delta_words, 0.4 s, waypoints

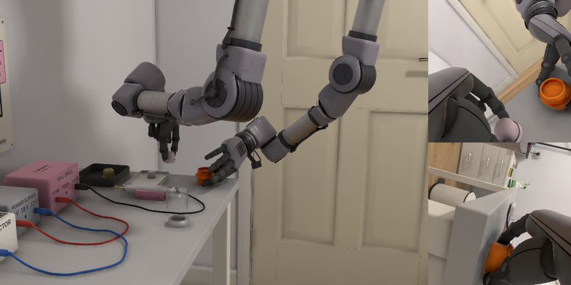R -27 438 1466, -90 41 -15, 14 -4 -99, 68, tips 20 37 125, 24 86 126, 5 153 102, -20 145 97, -43 116 92. L -115 371 1440, 0 100 0, -26 0 -96, 10, tips 14 -28 124, 22 -63 126, 5 -43 64, -12 -41 57, -27 -39 53. Base. Camera 455, 0 23 97, 100 0 0

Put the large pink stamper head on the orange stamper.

R right 0 tipaway 0 close 15t502519494i498480498m500499501r500500500l500501499 L right 79 down 3 away 13 cw 15 close 10t503487496i499513495m500499499r500500500l500499499
